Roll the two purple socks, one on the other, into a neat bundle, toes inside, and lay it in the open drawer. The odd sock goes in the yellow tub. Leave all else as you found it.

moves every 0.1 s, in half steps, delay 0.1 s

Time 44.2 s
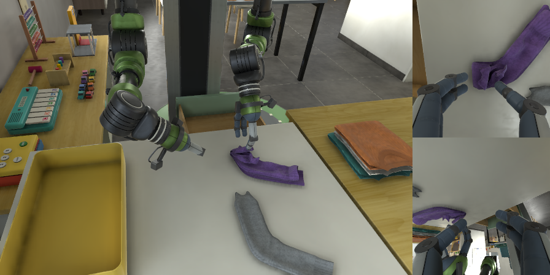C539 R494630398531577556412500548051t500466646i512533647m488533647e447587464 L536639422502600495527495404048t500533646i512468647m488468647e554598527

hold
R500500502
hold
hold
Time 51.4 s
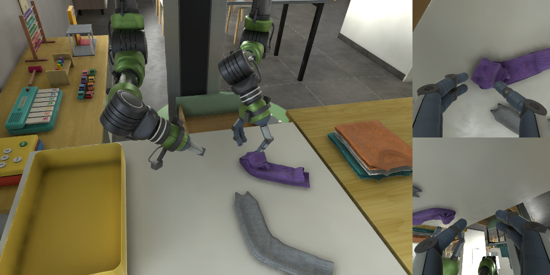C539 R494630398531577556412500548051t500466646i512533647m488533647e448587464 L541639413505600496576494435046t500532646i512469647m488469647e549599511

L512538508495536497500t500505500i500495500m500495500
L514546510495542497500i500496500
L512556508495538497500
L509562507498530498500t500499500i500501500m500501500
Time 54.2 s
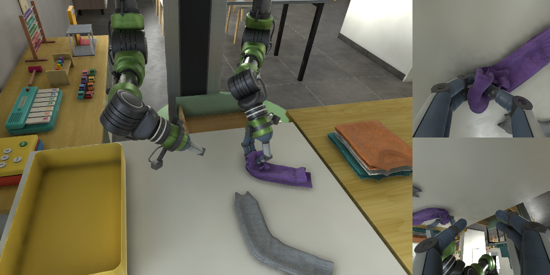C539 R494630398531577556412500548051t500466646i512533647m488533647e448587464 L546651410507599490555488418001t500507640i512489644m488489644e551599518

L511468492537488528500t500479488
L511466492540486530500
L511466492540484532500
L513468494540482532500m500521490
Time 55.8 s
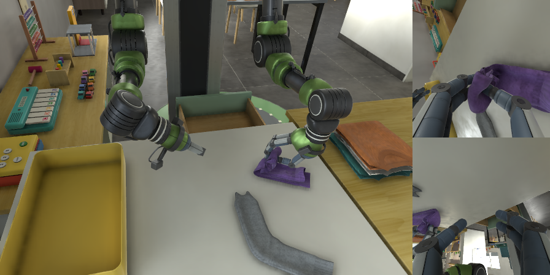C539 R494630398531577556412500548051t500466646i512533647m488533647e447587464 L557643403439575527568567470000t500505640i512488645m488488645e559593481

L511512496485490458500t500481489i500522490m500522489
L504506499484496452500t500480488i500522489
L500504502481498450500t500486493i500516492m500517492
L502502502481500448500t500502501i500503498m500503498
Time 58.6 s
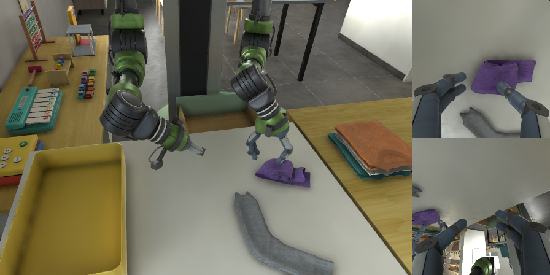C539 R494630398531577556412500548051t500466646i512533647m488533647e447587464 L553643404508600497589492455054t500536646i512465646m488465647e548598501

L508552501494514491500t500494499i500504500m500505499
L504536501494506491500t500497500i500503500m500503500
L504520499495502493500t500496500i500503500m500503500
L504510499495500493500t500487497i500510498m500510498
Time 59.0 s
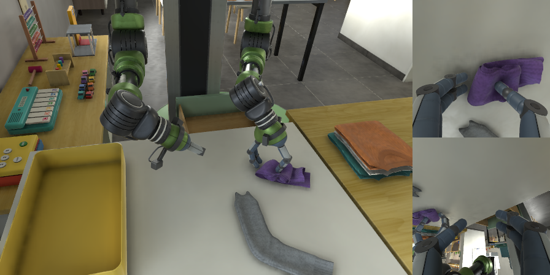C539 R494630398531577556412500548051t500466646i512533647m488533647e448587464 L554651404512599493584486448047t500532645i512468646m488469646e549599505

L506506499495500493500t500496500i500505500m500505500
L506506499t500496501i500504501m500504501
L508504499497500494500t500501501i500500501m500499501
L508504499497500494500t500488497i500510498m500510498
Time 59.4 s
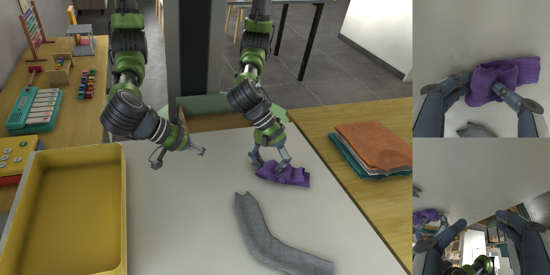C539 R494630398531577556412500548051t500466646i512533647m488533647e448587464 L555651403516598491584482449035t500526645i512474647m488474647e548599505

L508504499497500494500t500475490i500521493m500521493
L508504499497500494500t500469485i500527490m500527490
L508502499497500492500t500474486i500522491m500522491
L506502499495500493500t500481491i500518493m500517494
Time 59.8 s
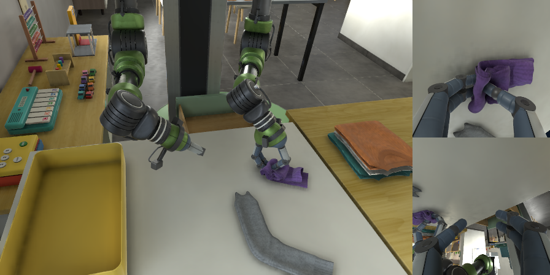C539 R494630398531577556412500548051t500466646i512533647m488533647e448587464 L556651402519598489583478449004t500509639i512487643m488489642e548599505

L506502499t500481491
L506502501497500494500i500518493
L506502501500500498500t500480489i500519492m500517492
Lt500479489m500518492
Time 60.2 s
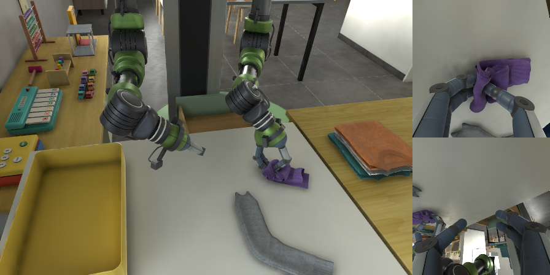C539 R494630398531577556412500548051t500466646i512533647m488533647e448587464 L557651402522597487582474449003t500509640i512488643m488490643e548599506

L504502501503500504500
L504502501503500506500
L504500501503500508500i500520491
L504496501506498511500t500478488
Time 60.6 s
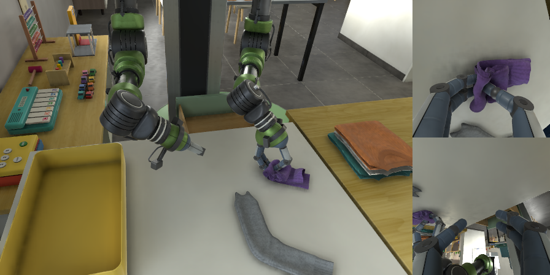C539 R494630398531577556412500548051t500466646i512533647m488533647e448587464 L558651401520597488583476449003t500509641i512488644m488490643e548599505

L508490501511498518500m500519492
L510482498517496528500
L513474496523496537500t500478487i500521490m500520491
L513468496526496542500
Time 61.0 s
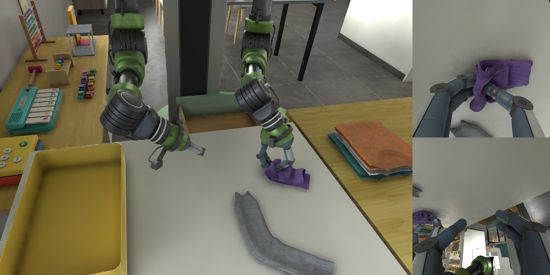C539 R494630398531577556412500548051t500466646i512533647m488533647e448587464 L558649401510599494585488449002t500508641i512488644m488490644e549599503

L515466495526496546500i500522490
L515464495527496548500t500478487
L517466495527496548500
L520468497527494548500m500520490
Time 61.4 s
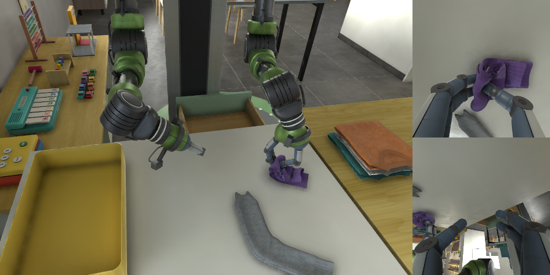C539 R494630398531577556412500548051t500466646i512533647m488533647e448587464 L560644400486599508586516451002t500508641i512488645m488490644e550597495

L526472496524492547500t500478487
L532476495524490547500
L537480494522488547500
L539484493522486547500i500523489m500521490
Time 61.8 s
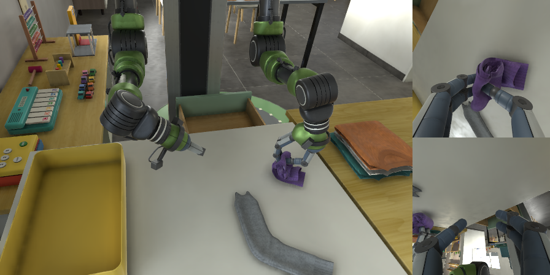C539 R494630398531577556412500548051t500466646i512533647m488533647e448587464 L563640400461590520580544459002t500507641i512488645m488489645e555594485

L543494493520484543500
L545506492516484536500
L549520491511484527500
L551528491506486513500t500480489i500522489m500520490
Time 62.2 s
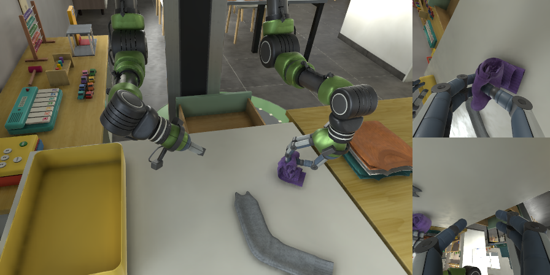C539 R494630398531577556412500548051t500466646i512533647m488533647e447587464 L570639398441577525571564471001t500507640i512487646m488489645e563590476

L547530492500488498500t500485493i500517492m500515493
L539526493495492485500
L528518497489494469500t500480489i500522489m500520490
L516512499485498458500t500481489
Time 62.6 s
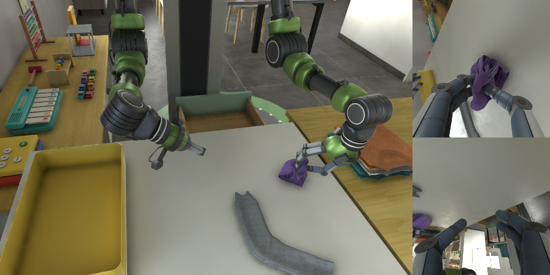C539 R494630398531577556412500548051t500466646i512533647m488533647e447587464 L577643396439576521572565475002t500507641i512487646m488489645e567588473

L506506501484500452500t500486493i500517492m500515493
L502504502483500448500t500489495i500514494m500513494
L502504502483500448500t500494498i500510496m500508497
L502504502481500448500t500504502i500501499m500499500
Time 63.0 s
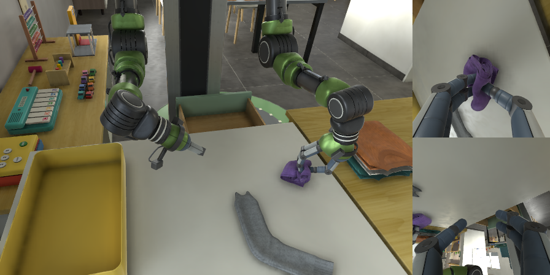C539 R494630398531577556412500548051t500466646i512533647m488533647e447587464 L579645396460591514586542471002t500507641i512487646m488489645e562591478

L504504501483500448500t500514504i500492501m500490501
L506502501483500448500t500512504i500494501m500492501
L504490501484500454500t500520503i500485501m500484501
L502476502488500464500t500521500i500480500m500481500
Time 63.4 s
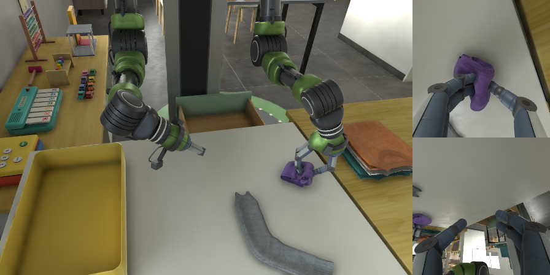C539 R494630398531577556412500548051t500466646i512533647m488533647e448587464 L581646395486599505594515469021t500519645i512482646m488482646e556594485

L494460503492500475500t500524500i500475500m500476500
L487448506t500524499i500474500m500474500
L481454509t500522500i500477500m500476500
L479466510
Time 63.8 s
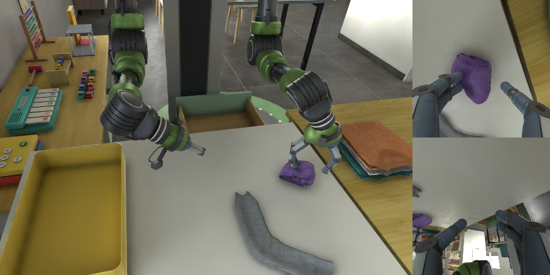C539 R494630398531577556412500548051t500466646i512533647m488533647e448587464 L580640395500600501595500468075t500547646i512455647m488455647e554595489

L485482507
hold
hold
hold
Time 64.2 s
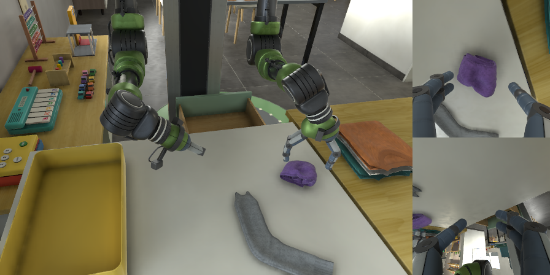C539 R494630398531577556412500548051t500466646i512533647m488533647e448587464 L578636396500600501595500468097t500558646i512444647m488443647e553596490

hold
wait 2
L498498502
hold
hold
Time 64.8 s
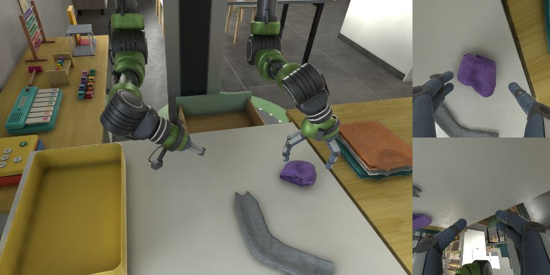C539 R494630398531577556412500548051t500466646i512533647m488533647e448587464 L578636396500600501595500468098t500558646i512444647m488443647e553596489

hold
hold
L499514504498506500500t500505500i500495500m500495500
L497528507498512500500t500506500i500494500m500494500
L494550511498518500500
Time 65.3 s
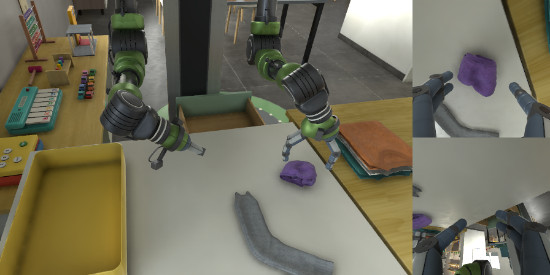C539 R494630398531577556412500548051t500466646i512533647m488533647e448587464 L578637396500600500594500467102t500560646i512441647m488441647e553596489

L494564511498522500500
L494572511500518500500
L495568507500514500500
L497556505
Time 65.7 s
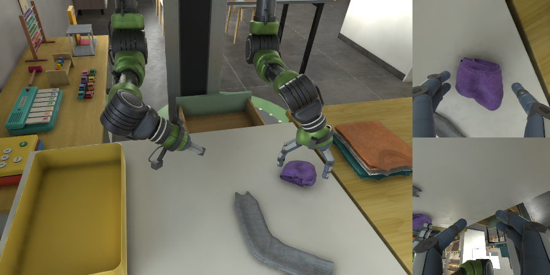C539 R494630398531577556412500548051t500466646i512533647m488533647e448587464 L577646397500600500591500458109t500564646i512438647m488438647e553597494

L499542504
L499526504
hold
hold
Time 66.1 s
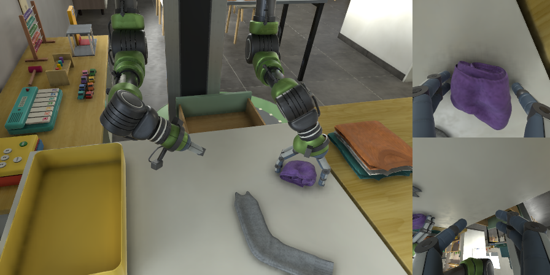C539 R494630398531577556412500548051t500466646i512533647m488533647e448587464 L577652397500600500590500456109t500564646i512438647m488438647e552597495

Lt500497500i500503500m500504500
Lt500489500i500511500m500512500
Lt500489500
Lt500489500i500511500m500512500
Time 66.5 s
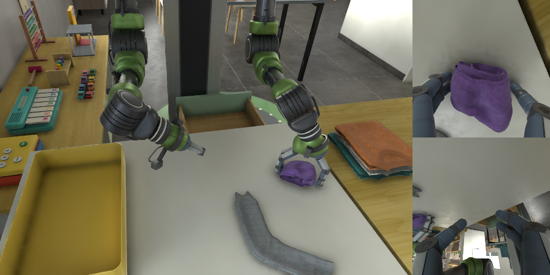C539 R494630398531577556412500548051t500466646i512533647m488533647e448587464 L577653397500600500590500456097t500558646i512444647m488444647e552597495

Lt500489500i500511500m500512500
Lt500489500i500511500m500512500
Lt500489500i500511500m500505500
Lt500496500i500505500m500505500
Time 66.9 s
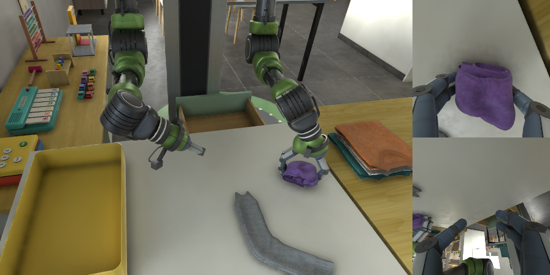C539 R494630398531577556412500548051t500466646i512533647m488533647e448587464 L577653397500600500590500456071t500545646i512455647m488458647e552597495

Lt500496500i500505500m500504500
Lt500493499i500505500m500506500
Lt500480496i500515498m500515498
Lt500472492i500522496m500522496
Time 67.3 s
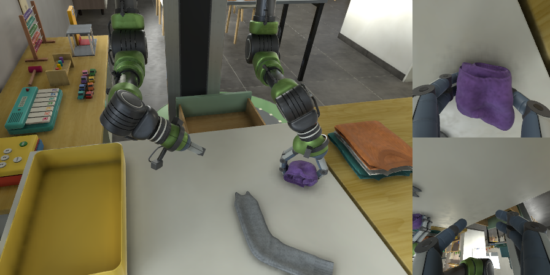C539 R494630398531577556412500548051t500466646i512533647m488533647e447587464 L577653397500600500590500456059t500538645i512461647m488462647e552597495

Lt500473492i500523495m500523495
Lt500473489i500525493m500525493
L501498504t500479491i500522493m500521493
L499488506t500483493i500518494m500518494
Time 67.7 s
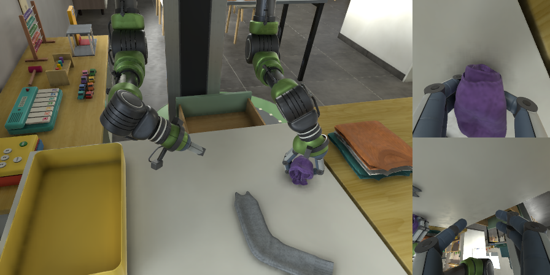C539 R494630398531577556412500548051t500466646i512533647m488533647e448587464 L577653397500600500590500456006t500508637i512485642m488486642e552597495

L498474511i500517495m500518494
L496454515
L496440521t500485493m500517494
L496438521t500487495i500514495m500514495
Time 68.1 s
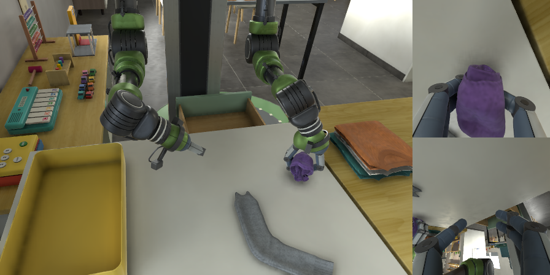C539 R494630398531577556412500548051t500466646i512533647m488533647e448587464 L577648398500600500590500456005t500509639i512487644m488487644e552597496

L495448519t500489497i500511496m500512496
L496466513t500491498i500509497m500510497
Lt500493499i500508498m500509498
Lt500496499i500506498m500507498
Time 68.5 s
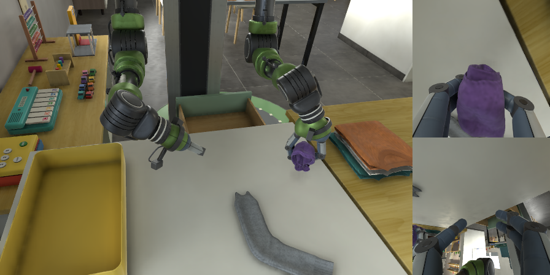C539 R494630398531577556412500548051t500466646i512533647m488533647e448587464 L576640401500600500590500456006t500509641i512486645m488487645e552598497

Lt500499501i500504499m500505499
Lt500500501i500503500m500503499
Lt500501501i500501500m500502499
Lt500501501i500501500m500501500
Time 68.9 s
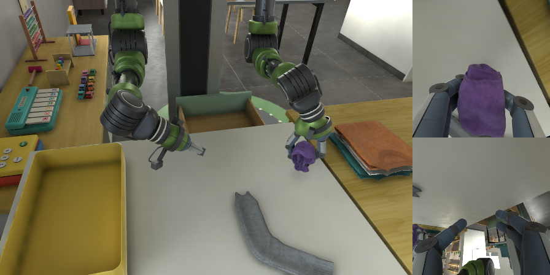C539 R494630398531577556412500548051t500466646i512533647m488533647e448587464 L576640401500600500590500456009t500512643i512485646m488486646e552598497

Lt500501501i500501500
Lt500501501i500501500
Lt500501501i500500501m500501500
hold
